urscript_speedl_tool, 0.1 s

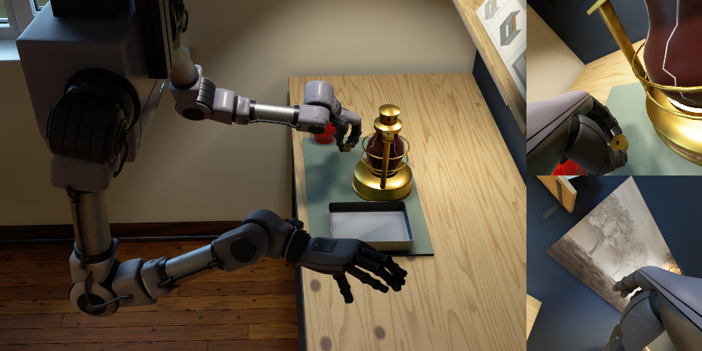R 173 928 851, 61 72 -33, 70 -69 -20, 96, tips 15 -12 123, 26 105 124, 5 106 125, -16 106 122, -40 102 103. L 208 1159 1597, 0 100 -1, -75 -1 -67, 19, tips 15 -29 124, 22 -64 125, 5 -62 125, -12 -43 55, -28 -40 51. Base. Camera 1230, -1 62 78, 100 2 0

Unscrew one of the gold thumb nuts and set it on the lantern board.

speedl(in_tool([0.000, 0.000, 0.000, 0.00, 0.00, 0.00]), a=5) # right
rq_move(0) # right
set_thumb([0.000, 0.000, 0.000]) # right
set_index([0.000, 0.000, 0.000]) # right
set_middle([0.000, 0.000, 0.000]) # right
set_ring([0.000, 0.000, 0.000]) # right
set_little([0.000, 0.000, 0.000]) # right
speedl(in_tool([-0.001, -0.008, 0.110, 0.04, -0.06, 0.06]), a=5) # left
rq_move(245) # left
set_thumb([0.000, 0.000, 0.000]) # left
set_index([0.000, 0.000, 0.000]) # left
set_middle([0.000, 0.000, 0.000]) # left
set_ring([0.000, 0.000, 0.000]) # left
set_little([0.000, 0.000, 0.000]) # left
set_base([0.000, 0.000, 0.00])
